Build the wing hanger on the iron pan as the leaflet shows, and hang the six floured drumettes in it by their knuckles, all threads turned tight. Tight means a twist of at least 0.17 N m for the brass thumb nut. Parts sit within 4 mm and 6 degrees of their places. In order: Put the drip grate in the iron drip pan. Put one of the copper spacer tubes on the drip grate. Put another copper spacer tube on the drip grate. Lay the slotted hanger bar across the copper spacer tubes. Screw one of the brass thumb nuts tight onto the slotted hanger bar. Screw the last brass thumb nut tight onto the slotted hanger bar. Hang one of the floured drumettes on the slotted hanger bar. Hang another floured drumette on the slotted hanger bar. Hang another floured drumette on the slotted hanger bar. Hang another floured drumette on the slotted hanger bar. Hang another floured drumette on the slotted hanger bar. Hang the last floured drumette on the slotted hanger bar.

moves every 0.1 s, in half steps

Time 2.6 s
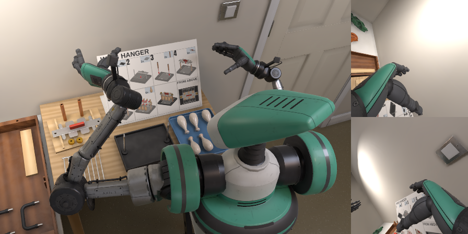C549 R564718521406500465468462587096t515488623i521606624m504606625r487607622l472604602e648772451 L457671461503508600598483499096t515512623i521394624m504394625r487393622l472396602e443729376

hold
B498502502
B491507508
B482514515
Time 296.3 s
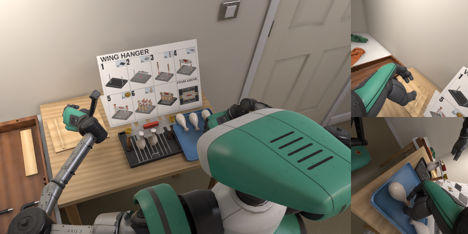C549 R561785480485594530411500454007t516530624i516560625m506544572r490541563l479539557e645718422 L438738461513565575599499484029t515476624i524431625m506431625r490460566l478460560e433708339

Rm500500497r500500497l500500498
Rm500500497l500501498
hold
Rm500500497r499501498l500501498
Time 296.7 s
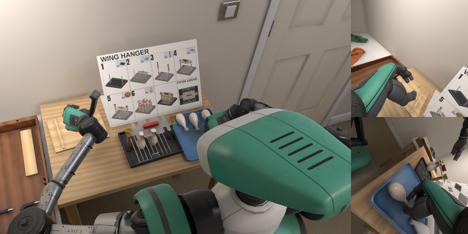C549 R561785480485594530411500454007t515530624i516560626m507544568r490541560l478540554e645718422 L438738460513564575599499484029t515476624i524431625m506431625r490460566l478460560e433708339

hold
hold
R500478500
R498456499
R498440499
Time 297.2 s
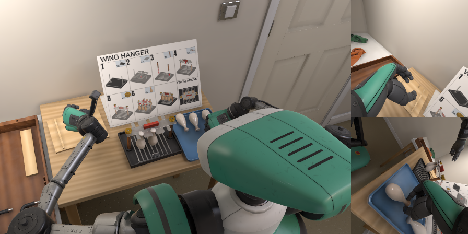C549 R561781480485594530411500454007t515530624i516560626m507544566r490541559l478541553e646717423 L438738461513565575599499484029t515476624i524431625m506431625r490460566l478460560e433708339

R494436494502500501500
R473428483507502504500t501505499i501496499
R451424469511504506500i500496499m500500501
R432424457514506508500r500500501e506478506
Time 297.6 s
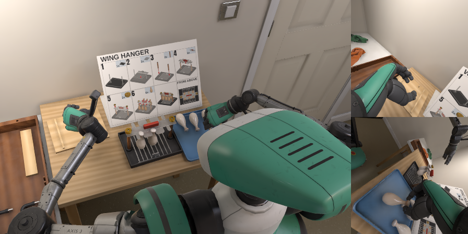C549 R556767477483592535411501455007t515530624i516561626m507544566r490541559l478541553e649713423 L438738461513565575599499484029t515476624i524431625m506431625r490460566l478460560e433708339

R424426452516506509500l501500501
R416436446518506509500
R410450443518506509500
R405470440519506508500
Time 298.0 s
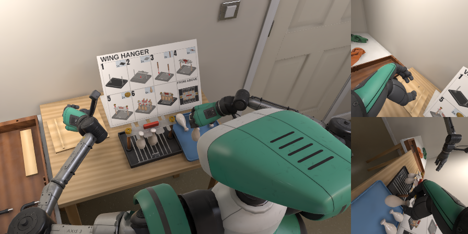C549 R540754467480586546409501460007t516530624i515561626m507544567r490541560l479541554e647711425 L438738460513564575599499484029t515476624i524431625m506431625r490460566l478460560e433708339

R402488441519506508500
R403506443516506509500
R410516456514506508500
R434522487511504506500
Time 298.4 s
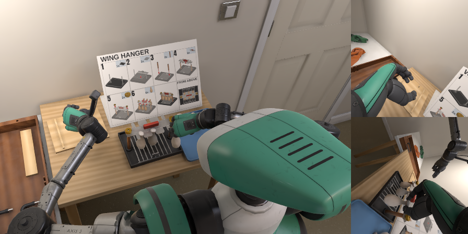C549 R520754457478580557407500464007t516530624i515561626m507544567r490541560l479541554e635720428 L438738460513565575599499484029t515476624i524431625m506431625r490460566l478460560e433708339

R465522515
R488516523
R498506512
hold
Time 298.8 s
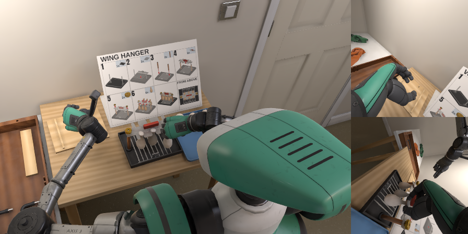C549 R515757459478578558407500464007t516530624i515561626m507544567r490541560l479541554e630722428 L438738461513565575599499484029t515476624i524431625m506431625r490460566l478460560e433708339

hold
hold
hold
hold
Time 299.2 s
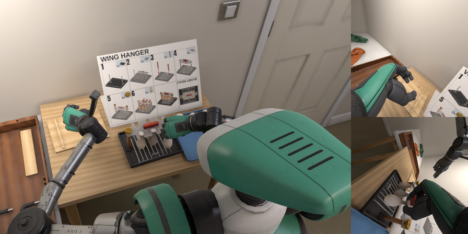C549 R516757459478578559407500464007t516530624i515561626m507544567r490541560l479541554e630722428 L438738460513564575599499484029t515476624i524431625m506431625r490460566l478460560e433708339

R496500512
R490502522t499505498i501495498
R487500529m500500499r500500499l500500499
R488502527
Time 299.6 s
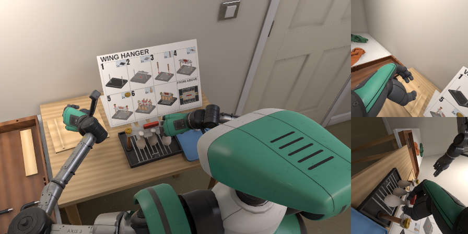C549 R514757463478578558407500464007t515530624i516561625m507544567r490541560l479541554e628722429 L438738460513565575599499484029t515476624i524431625m506431625r490460566l478460560e433708339

R489502524
R493506517t500504499i500496499
R497504510t500501500i500499500
Rt500499500i500501500
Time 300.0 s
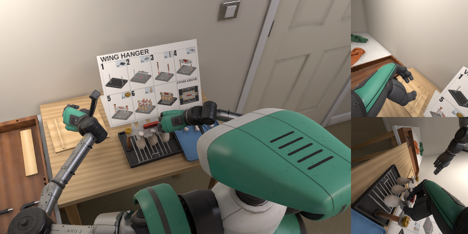C549 R512758466478578559407500464008t515530624i515561625m507544566r490541559l478541553e626722430 L438738460513565575599499484029t515476624i524431625m506431625r490460566l478460560e433708339

Rt500499500i500501500
Rt500498500i500502500
Rt500498500i500503500
Rt500497500i500505500
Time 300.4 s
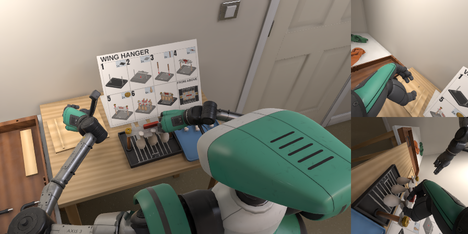C549 R512758467478578559407500464010t515527624i516562625m507544566r490541559l478541553e626722430 L438738460513564575599499484029t515476624i524431625m506431625r490460566l478460560e433708339

Rt501499500
Ri500505501
Rt500501500
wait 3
R500500500
hold
hold
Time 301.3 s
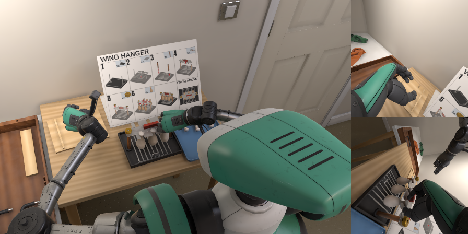C549 R513758466478578559407500464013t515527624i516566625m507544566r490541559l478541553e626722430 L438738460513564575599499484029t515476624i524431625m506431625r490460566l478460560e433708339

R500480500
R503456504i499501500
R519432519498500499500i499501500m500500502r500500502l500500502
R539426537495498497500t500499500r500499504l500499504
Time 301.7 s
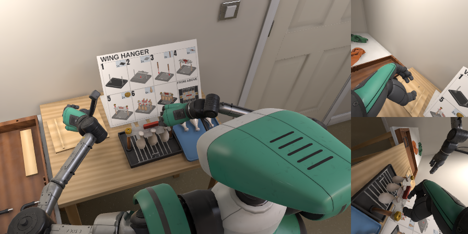C549 R515749469478579558407500464014t515527624i515568626m507544567r490541560l478541554e627719432 L438738460513564575599499484029t515476624i524431625m506431625r490460566l478460560e433708339

R560440553491496495500r500499505
R570468560488494493500m500500502r500499504l501499503
R567520557487494495500r500500502l501499502
R556564548487494495500m500500502r500500502l501500502
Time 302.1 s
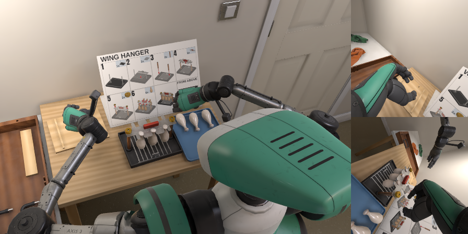C549 R528746479478584550408500460015t515526624i515568626m507544569r490540565l479539558e634712432 L438738460513564575599499484029t515476624i524431625m506431625r490460566l478460560e433708339

R545596538487494495500m499500502l500500501
R538600534489494494500m499500502l500500501
R531600526493496496500m500500502
R525592520495498497500m500500502e490522493
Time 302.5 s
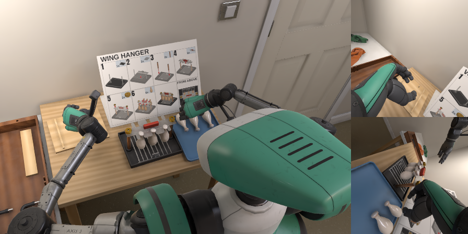C549 R535766485479588543410500457015t515526624i515568626m506543571r490540566l478539560e633717430 L438738461513565575599499484029t515476624i524431625m506431625r490460566l478460560e433708339

R517576511496498498500m500500502
R508554507m500500502
R502528501m500500502
hold
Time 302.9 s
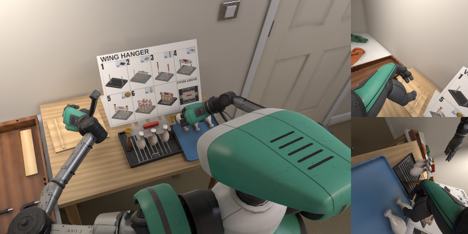C549 R537776487479588542410500456015t515526624i515568626m506543574r490540566l478539560e632721429 L438738461513565575599499484029t515476624i524431625m506431625r490460566l478460560e433708339

hold
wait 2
R499512497500502500500
R498526495
R500536496
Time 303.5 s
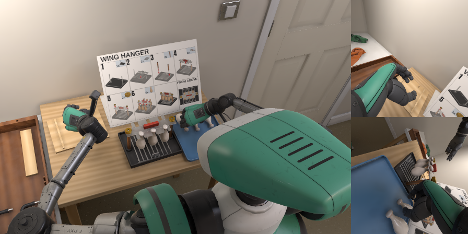C549 R537778486480588542410500457015t515526624i515568626m506543574r490540566l478539560e631722428 L438738460513564575599499484029t515476624i524431625m506431625r490460566l478460560e433708339

R501536498
R501530498
R499522497
hold
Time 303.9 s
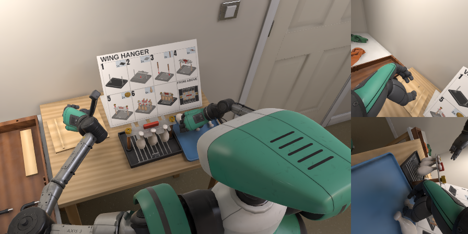C549 R537784486480588542410500457015t515526624i515568626m506543574r490540566l478539560e630724427 L438738461513565575599499484029t515476624i524431625m506431625r490460566l478460560e433708339

R500502500
hold
Rt500504500i500494500
hold
Rt500504500i501493499
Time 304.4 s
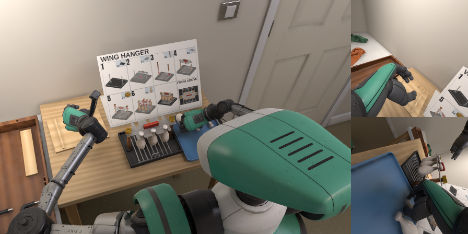C549 R537785486480588542410500457010t515529624i515564626m506543574r490540566l478539560e630724427 L438738460513564575599499484029t515476624i524431625m506431625r490460566l478460560e433708339

Rt500504500i501493499
Ri501494500
Rt500503499i500497499
Rt501505498i501495498m500500497r500500497l501500497
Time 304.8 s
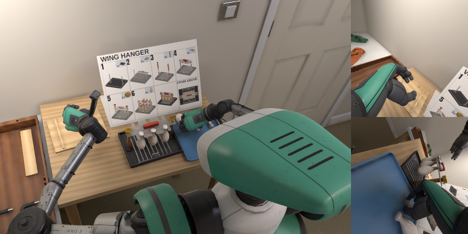C549 R537785486480588542410500457007t515529625i516561626m506543574r490540566l478539560e630724427 L438738460513564575599499484029t515476624i524431625m506431625r490460566l478460560e433708339

hold
Rt501508499i501493499m500500497r500500497
Rm500500497r500500497l500500498
hold
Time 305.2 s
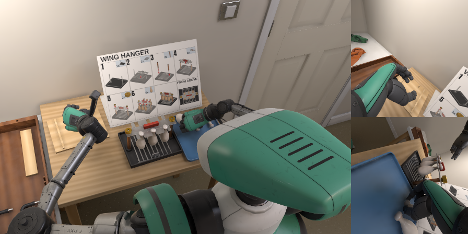C549 R537785486480588542410500457007t515530624i516560626m506543570r490540562l479539556e630724427 L438738461513565575599499484029t515476624i524431625m506431625r490460566l478460560e433708339

Rt500507499i501493498m500500497r500501497l500501498
hold
hold
Rm500501498r500501499l500501499
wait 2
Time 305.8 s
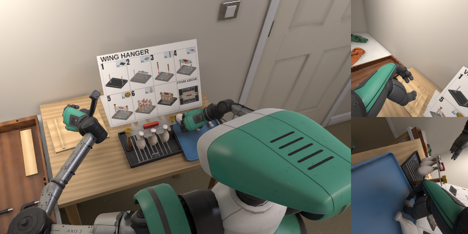C549 R537785486480588542410500457007t515530625i516560626m507544566r490541559l478541554e630724427 L438738460513564575599499484029t515476624i524431625m506431625r490460566l478460560e433708339

R500480500
R500460500
R499442502
R497436501
